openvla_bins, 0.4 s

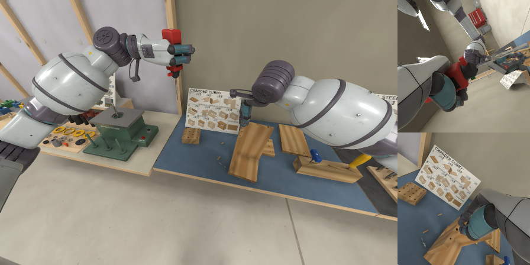R 202 -46 594, 2 75 66, 17 -65 74, 0, tips 20 50 152, 31 65 155, 5 64 155. L -19 -267 447, 85 -32 43, -53 -47 71, 0, tips 13 -55 141, 27 -38 131, 8 -43 97. Base. Head 13 41. Camera 1442, 0 -76 -66

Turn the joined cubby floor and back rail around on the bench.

128 128 128 128 128 128 0 130 143 123 127 117 123 129 123 126 130 133 154 128 128 128 0 128 128 128 128 128 128 128 128 128 128 128 128 128 128
